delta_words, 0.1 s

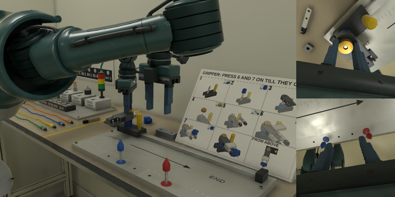R 29 206 753, -1 100 -1, 73 0 -68, 55. L -78 291 1043, -1 100 0, -18 0 -98, 28. Base. Camera 388, 0 23 97, 100 0 0

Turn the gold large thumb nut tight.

R right 0 L right 0 cw 1 close 28 B500500500
